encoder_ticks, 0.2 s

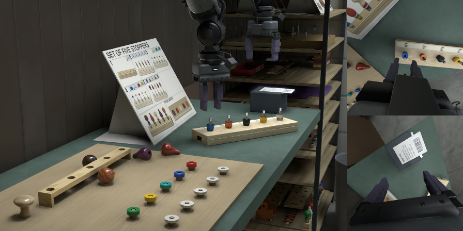R joints 105 65 -125 124 -69 -7 71, 359 -330 202, 0 0 -100, -96 27 0, 94. L joints 80 23 -112 105 -67 -15 130, 380 92 108, 0 0 -100, -65 -76 0, 34. Torso joints 687. Base. Camera -185 1489 439, 43 -87 -23, -90 -44 -1
3239,2790,625,3463,1268,1971,2859,94,2962,2314,778,3247,1282,1876,3531,34,687,0,0,2048

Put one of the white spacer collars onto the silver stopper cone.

3238,2791,624,3466,1268,1969,2861,94,2960,2315,777,3250,1282,1874,3533,34,687,-12,1,2049
